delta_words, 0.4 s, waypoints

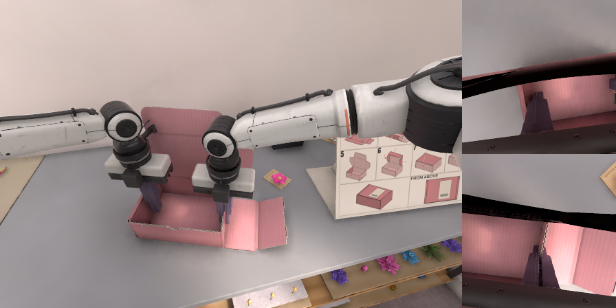R -15 484 313, 0 100 1, 99 0 -14, 3. L -196 467 337, 3 100 0, 99 -3 -13, 0. Base. Camera 499, 0 65 76, 100 0 0

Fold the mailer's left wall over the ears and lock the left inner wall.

R right 4 down 16 near 1 tipaway 0 close 2 L right 4 up 24 tipnear 1 tipright 10 B500500500
